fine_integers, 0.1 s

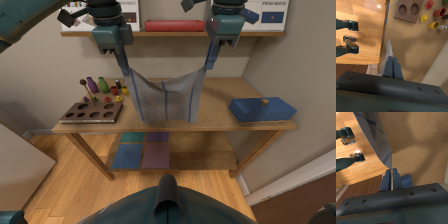R 468 -127 362, 21 0 -98, 98 -1 21, 6. L 474 136 344, 22 -1 -98, 98 0 22, 2. Base. Head 0 41. Camera 113 0 476, 75 0 -66, 0 -100 0
46776,-12668,36162,21260,21008,2213,643,47398,13551,34398,21067,21023,2243,187,0,0,0,-14,7205

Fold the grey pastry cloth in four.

46775,-12671,36168,21261,21008,2215,634,47397,13551,34405,21076,21005,2254,10,24,0,0,7,7198
